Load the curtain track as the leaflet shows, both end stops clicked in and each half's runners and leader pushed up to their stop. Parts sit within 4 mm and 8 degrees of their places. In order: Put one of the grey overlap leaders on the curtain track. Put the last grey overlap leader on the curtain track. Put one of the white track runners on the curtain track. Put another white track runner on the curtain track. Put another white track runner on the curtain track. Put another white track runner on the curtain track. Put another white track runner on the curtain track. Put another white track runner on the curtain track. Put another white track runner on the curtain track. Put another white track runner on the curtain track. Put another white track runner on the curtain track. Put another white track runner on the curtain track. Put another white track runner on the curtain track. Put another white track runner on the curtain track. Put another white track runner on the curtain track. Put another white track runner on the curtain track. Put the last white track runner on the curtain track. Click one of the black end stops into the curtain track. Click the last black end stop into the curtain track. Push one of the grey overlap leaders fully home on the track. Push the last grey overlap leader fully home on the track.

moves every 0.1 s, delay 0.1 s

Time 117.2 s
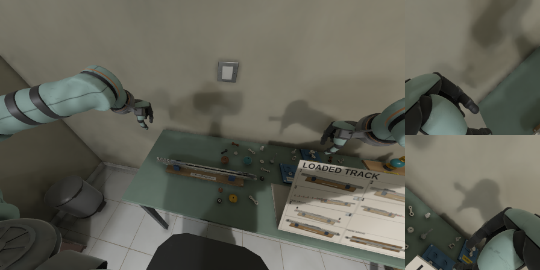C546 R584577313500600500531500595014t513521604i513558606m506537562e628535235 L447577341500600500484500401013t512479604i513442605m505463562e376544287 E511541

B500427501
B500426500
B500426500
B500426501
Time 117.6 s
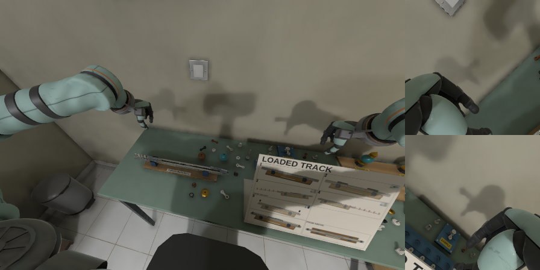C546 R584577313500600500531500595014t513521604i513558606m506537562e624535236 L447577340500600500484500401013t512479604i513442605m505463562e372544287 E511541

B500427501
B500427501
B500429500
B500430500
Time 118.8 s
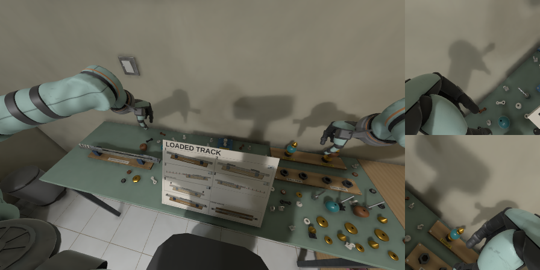C546 R584577313500600500531500595014t513521604i513558606m506537562e627535235 L446577341500600500484500401013t512479604i513442605m505463562e375544287 E511541

B500456500
B500460501
B500464501
B500469500
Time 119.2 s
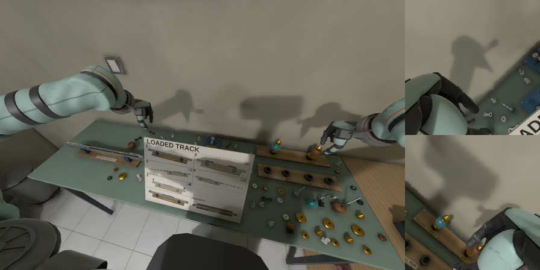C546 R584577313500600500531500595014t513521604i513558606m506537562e627535235 L446577341500600500484500401013t512479604i513442605m505463562e375544287 E511541

B500474500
B500478500
B500482500
B500488500
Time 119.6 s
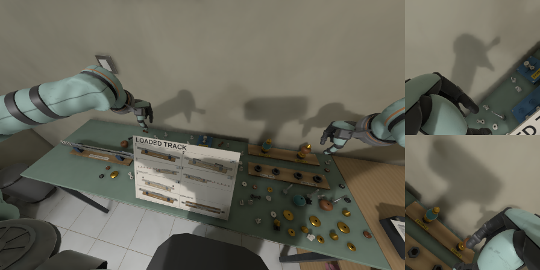C546 R584577313500600500531500595014t513521604i513558606m506537562e626535236 L446577341500600500484500401013t512479604i513442605m505463562e374544287 E511541

B500493500
hold
hold
hold
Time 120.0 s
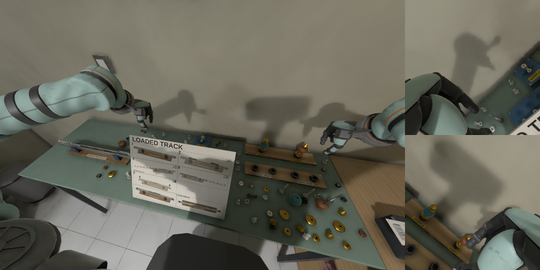C546 R584577313500600500531500595014t513521604i513558606m506537562e627535235 L446577341500600500484500401013t512479604i513442605m505463562e375544287 E511541

hold
hold
hold
hold
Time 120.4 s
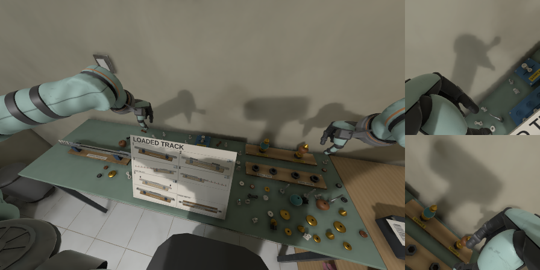C546 R584577313500600500531500595014t513521604i513558606m506537562e627535235 L447577341500600500484500401013t512479604i513442605m505463562e375544286 E511541

hold
hold
R503504499499499500500 L506495496
R508512498 L515491493
R517523498497498500500 L530490487
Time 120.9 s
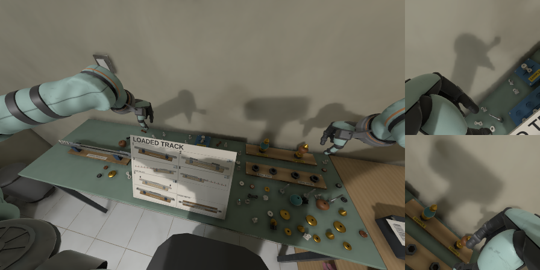C546 R585578313500600499531500595014t513521604i513558606m506537562e628535235 L448576340500600500484500401013t512479604i513442605m505463562e376544287 E511541

R525535497495496500500 L543491482
R531544497494495501500 L554494478500499500500
R534550497494495501500 L560497475
R535551496494495501500 L562498474
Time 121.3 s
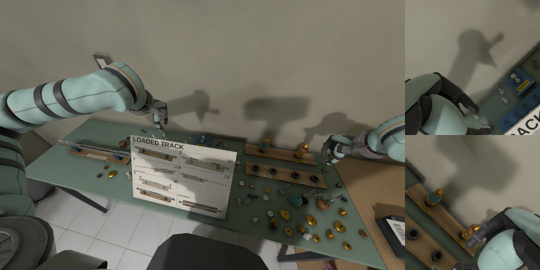C546 R594593312500600493526507596014t513521604i513558606m506537562e629538230 L465574333500600500485500401013t512479604i513442605m505463562e388543302 E511541

R535552496494494501500 L562499473e565485535
R535555496494494500500 L561504473500499499500e568488528
R533559496494495501500 L561513474e572491520
R530561497494495501500 L561528474e573504514
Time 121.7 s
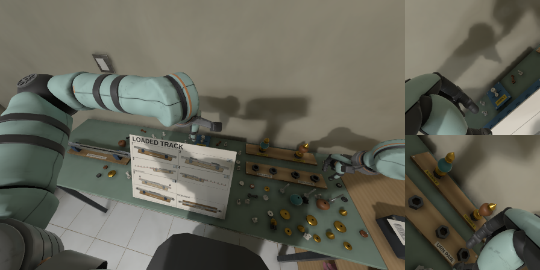C546 R611620310499598481516519597014t513521604i513558606m506537562e630549230 L496575321499600500486500401013t512479604i513442605m505463562e425534319 E511541

R525561497495496500500 L561544474500499499500e576522508
R517545498497497500500 L561554474e573535501
R510527499 L559561474e569546492
R503511500 L553563476e558553485
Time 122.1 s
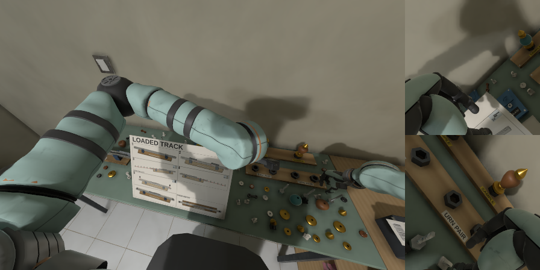C546 R621644309499597475510525596014t513521604i513558606m506537562e628560233 L523596310498600501487500401013t512479604i513442605m505463562e457547319 E511541

R499501499500500499500 L545564479499499498500e546556479
L531564485e529555479
R498497500500500500500 L518564491
R498498500 L508559496
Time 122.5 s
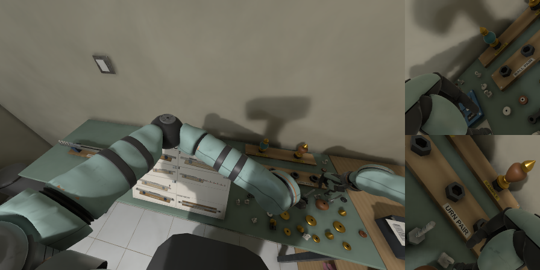C546 R622646309499597474510525596014t513521604i513558606m506537562e628561234 L540624302498600500488500401013t512479604i513442605m505463562e473569310 E511541

L501549499500499498500
L498535500
L498521500
L498509499
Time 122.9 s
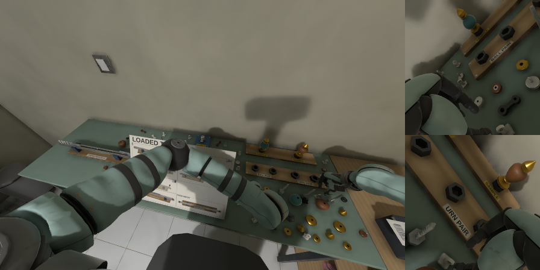C546 R622646309499597474510526596014t513521604i513558606m506537562e628561234 L542642302499600500489500401013t512479604i513442605m505463562e473578306 E511541

hold
hold
L499499500
hold
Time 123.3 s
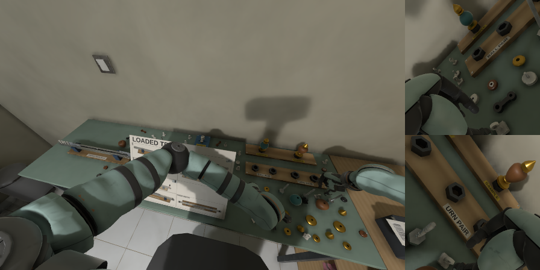C546 R622646309499597474510526596014t513521604i513558606m506537562e628561234 L542645302500600500489500401013t512479604i513442605m505463562e473580306 E511541

hold
hold
R498497500 L498498500
hold
hold
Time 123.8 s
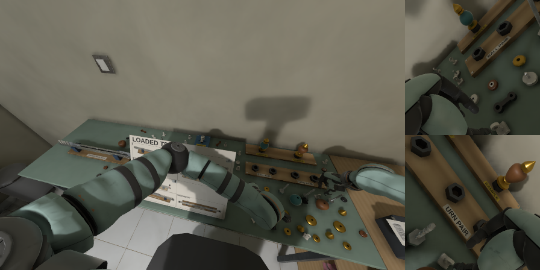C546 R622645310499597474510526596014t513521604i513558606m506537562e628561234 L542645302500600500489500401013t512479604i513442605m505463562e473580306 E511541

L499499499
hold
R499501497t500505500i500495500 L499503499500501500500t500496500i500505500
R500507494 L498510499
R500510494t500501500i500497499 L498514500500501499500t500496500i500505500
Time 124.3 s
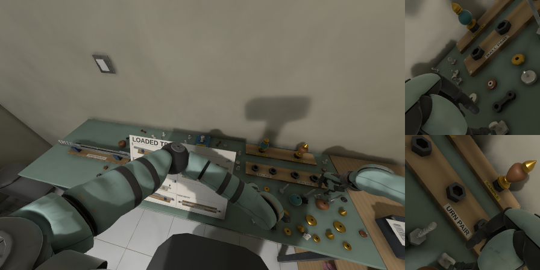C546 R622646309499597474510526596011t513523604i513556606m506537562e628561234 L542647302500600500488500401011t512477604i513445606m505463562e473580306 E511541

R499510497499500500500t500505499i500494498m500499499 L499514500500501499500t500496500i500506500
R499509499t500501500i500499500m500499500 L498512499i500505500
R499507499t500502500i500497500 L498508499t500497500i501506500
R499506499t500505499i501495499m500500498 L499503500t500496500i501506500
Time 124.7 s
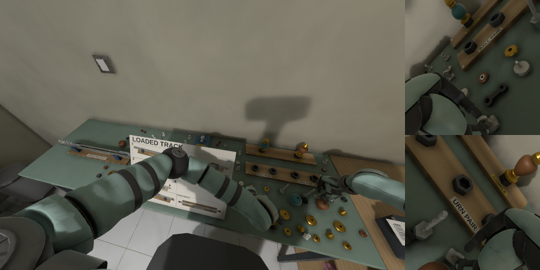C546 R622652308499596473510527596005t513526604i513551605m506536562e627564235 L541653302500600500487500401003t513473604i513452606m505463562e472584304 E511541

R499505499t500499500i500501500m500500501 L499500499t500496500i501506499
R499503499 L499499499t500496500
Rt500497501 Lt500496500
Lt500498499i500503499
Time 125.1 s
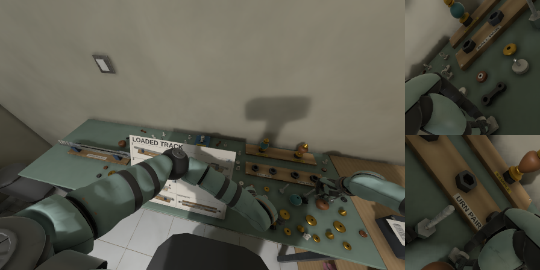C546 R622654308499596473510526596005t513526604i513552605m506536563e627566235 L542654302500600500487500401000t513469605i514456605m505463562e472584304 E511541

Lt501494498i501507498m500500498
Lt501493497i501509497m500500497
Rt500506500i500496501
Lm500500497
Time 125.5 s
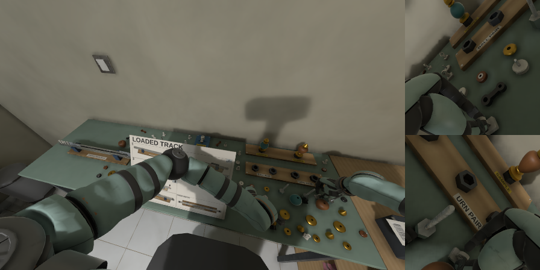C546 R622654308499596474510526596005t513527605i513552606m506536563e627566235 L542654302500600500487500401000t513469604i514458605m505463560e472584304 E511541

Rt500506500i501495500 Lt501492498
Rt500505500i501492499 Lm500500497
Rt500505500
Ri501496499
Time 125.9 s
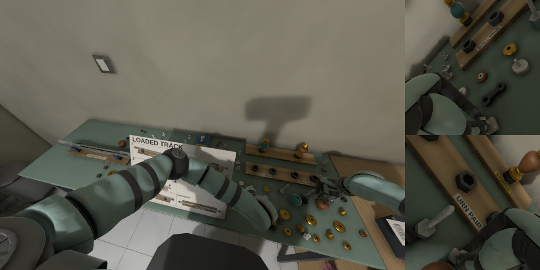C546 R622654308499596474510526596000t513532605i514546606m506536563e627566235 L542654302500600500487500401000t512469604i514458605m506463557e472584304 E511541

Rt500505498i501495498m500500499 Lm500500498
Rt501509496i502492496m500500497
Ri501492497
Rt501510497i501492498m500500497 Lm500500498
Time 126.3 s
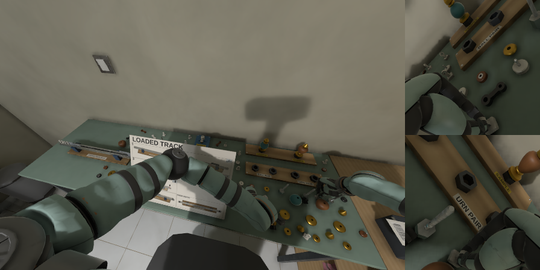C546 R622654308499596474510526596000t513534604i515544605m506536560e627566235 L542654302500600500487500401000t512469604i514458605m506463555e472584304 E511541

Rt501509497m500500497
Ri501492497
hold
Ri501492497m500500497
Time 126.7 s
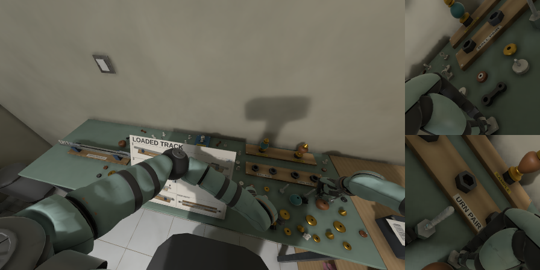C546 R622654308499596474510526596000t512534604i514544606m506536558e627566235 L542654302500600500487500401000t512469604i514458605m506463553e472584304 E511541

hold
R499494499 L499494499
R499485499t502509497m500500498 L499487499
R499467499501500500500 L499473500e500485508
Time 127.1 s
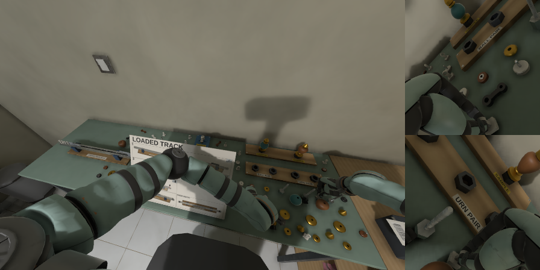C546 R622651308499596474510526596000t512534604i514544606m506536555e627564234 L542651302500600500487500401000t512469604i514458605m506463553e472583304 E511541

R499447499 L499457499e500476512
R496432499502500500500m500501499 L499442499e500469513
R492425500503500500500 L498432499e501461514
R486428501504500500500 L498430499e503457512
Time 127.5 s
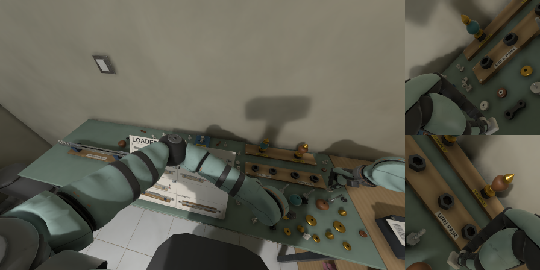C546 R621625308499597477510523597000t513534604i514544606m506537553e629548228 L541628302501600500487500401000t512469604i514458605m506463553e472570310 E511541

R478438501505500500500 L499437499500500501500e504459508
R471447503506500500500 L500450500
R466455503506500500500 L499467500
R463459503505500500500 L499481499
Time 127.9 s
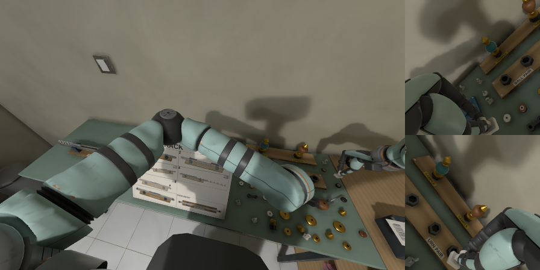C546 R612604309500599485511515598000t513534604i514544606m506537553e629539224 L542608302500600500487500401000t512469604i514458605m506463553e472557313 E511541

R463460504505500500500
R463460504506499501500
R462461504506499501500
R464463503505500500500
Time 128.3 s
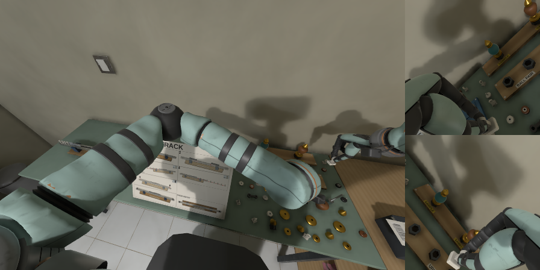C546 R596587312500600493510507599000t513534604i514544606m506537553e628535225 L542605302500600500487500401000t512469604i514458605m506463553e473553313 E511541

R468466503505500500500
R475474502504500500500
R484482501 Lt502492497i501506498m500499499
R491490500501500500500
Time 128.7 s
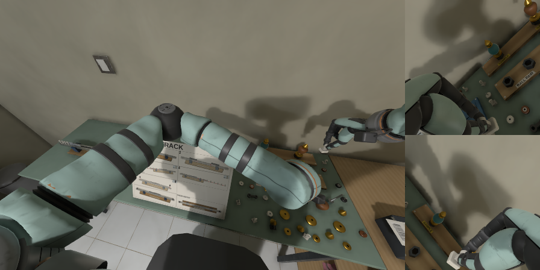C546 R584574313501600500510500599000t513534604i514544606m506537553e627534231 L542605302500600500487500401000t512469604i514458605m506463553e473553313 E511541

R496495499
hold
hold
hold
B500501500
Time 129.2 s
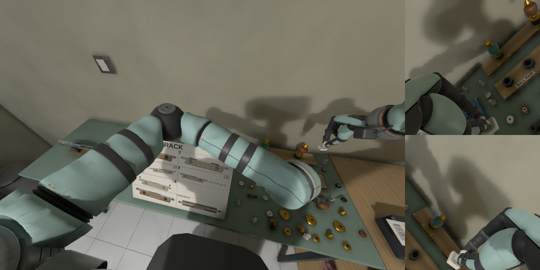C546 R583573313500600500510500599000t513534604i514544606m506537553e627534232 L542605302500600500487500401000t513468604i514457605m506462552e473553313 E511541

B500505500
L498498499 B500510500
R496498500 B500515500
B500520499
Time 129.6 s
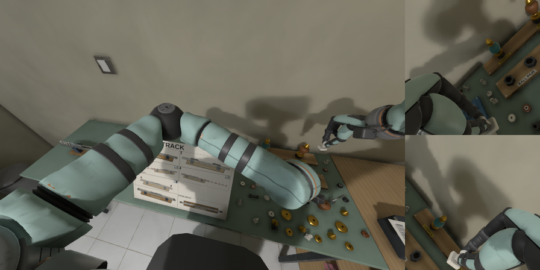C546 R582573313500600500510500599000t513534604i514544606m506537553e626534233 L541605302500600500487500401000t513468604i514457605m506462552e471553314 E511541

B500526499
B500531499
B500535500
B500539499
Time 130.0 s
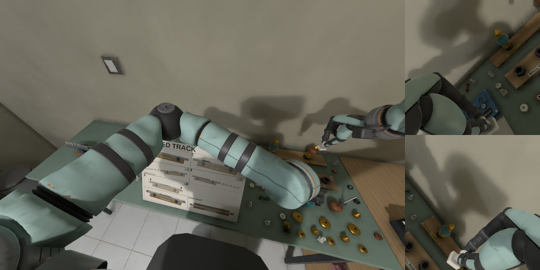C546 R582573313500600500510500599000t513534604i514544606m506537553e626534233 L541605302500600500487500401000t513468604i514457605m506462552e472553313 E511541

Rt503509497 B500543499
B501548499
B501552499
B500556499
